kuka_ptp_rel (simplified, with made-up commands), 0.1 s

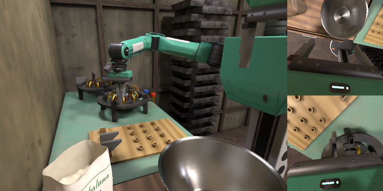R joints 107 48 -108 94 -80 84 -9, 629 -296 164, 0 -1 -100, 80 -61 1, 9. L joints 137 51 -112 105 122 -98 50, 507 278 377, 0 0 -100, 0 -100 0, 110. Torso joints 572. Base. Camera 828 445 420, -38 -87 -32, -92 40 0

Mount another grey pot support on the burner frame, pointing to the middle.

R: PTP_REL {A1 0.23, A2 1.26, A3 0.31, A4 1.56, A5 -0.38, A6 0.40, A7 -3.89}
R: GRIP(0.5)
